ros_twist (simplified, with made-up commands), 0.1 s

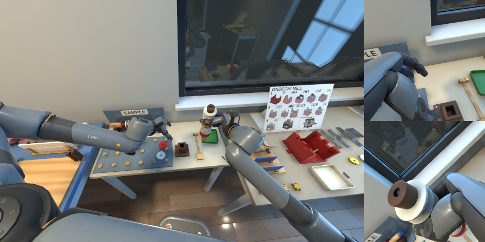R 539 -38 307, 33 87 -36, 87 -43 -24, 6, tips 13 21 123, 23 43 121, 6 45 63, -14 42 57. L 511 138 208, 13 -48 -87, -93 -37 7, 49, tips 17 -1 123, 28 -91 125, 6 -44 75, -13 -40 67. Head 8 47. Camera 129 12 714, 67 10 -73, 15 -99 0

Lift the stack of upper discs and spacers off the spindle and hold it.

right_twist: {linear: {x: -0.013, y: 0.127, z: -0.018}, angular: {x: 0.06, y: 0.17, z: -0.08}}
right_gripper: {position: 0.000}
right_thumb: {thumb_x: 0.000, thumb_y: 0.000, thumb_z: 0.000}
right_index: {index_x: 0.000, index_y: 0.000, index_z: 0.000}
right_middle: {middle_x: 0.000, middle_y: 0.000, middle_z: 0.000}
right_ring: {ring_x: 0.000, ring_y: 0.000, ring_z: 0.000}
left_twist: {linear: {x: 0.000, y: 0.000, z: 0.000}, angular: {x: 0.00, y: 0.00, z: 0.00}}
left_gripper: {position: 0.050}
left_thumb: {thumb_x: 0.000, thumb_y: 0.000, thumb_z: 0.000}
left_index: {index_x: 0.000, index_y: 0.000, index_z: 0.000}
left_middle: {middle_x: 0.000, middle_y: 0.000, middle_z: 0.000}
left_ring: {ring_x: 0.000, ring_y: 0.000, ring_z: 0.000}
head: {pan: 0.00, tilt: 0.00}
